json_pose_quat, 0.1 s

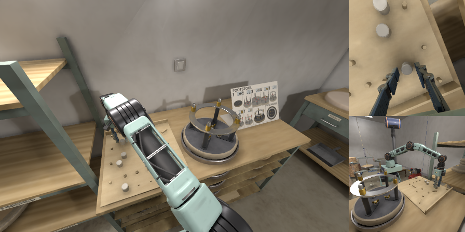R 659 239 48, 0 0 -100, 21 98 0, 46. Base. Camera 2 108 680, 75 -25 -61, -31 -95 0
{"arm": {"position": [0.659, 0.239, 0.048], "rotation": [0.001, -0.106, -0.994, -0.001], "gripper": 0.046}, "base": [0.000, 0.000, 0.000]}

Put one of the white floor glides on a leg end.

{"arm": {"position": [0.659, 0.239, 0.047]}}
